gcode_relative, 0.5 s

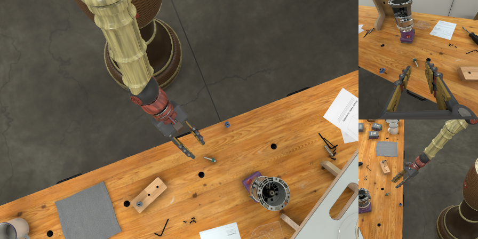R 738 44 90, 67 30 -68, 41 -91 0, 42. Camera 745 -13 940, -13 5 -99, 36 93 0

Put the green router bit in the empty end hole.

G91 G1 X10.2 Y8.0 Z9.8 A-5.0 B5.1 C2.3 S42.2
